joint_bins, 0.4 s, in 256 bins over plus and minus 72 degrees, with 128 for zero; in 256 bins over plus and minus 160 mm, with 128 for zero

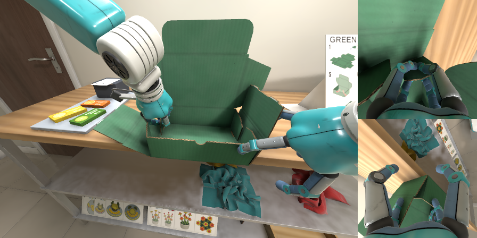R joints 66 47 -84 140 32 -88 10, 357 -126 62, 54 13 -83, -17 98 5, 101, tips 0 -56 123, 55 0 123, 0 58 122, -55 0 123. L joints 93 40 -108 117 49 -67 -19, 452 133 42, 50 4 -86, 56 74 36, 1, tips 0 7 123, 7 0 122, 0 -8 123, -7 0 122. Torso joints 479. Base. Head 12 32. Camera 162 18 235, 83 18 -52, 21 -98 0

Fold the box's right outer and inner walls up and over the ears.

130 126 126 128 125 126 125 102 128 142 127 100 128 123 128 101 124 154 128 123 128 128 128 128 128 128 128 0 128 128 128 128 128 128 128 128 128 128 128 128 128 128 128 128 128 128
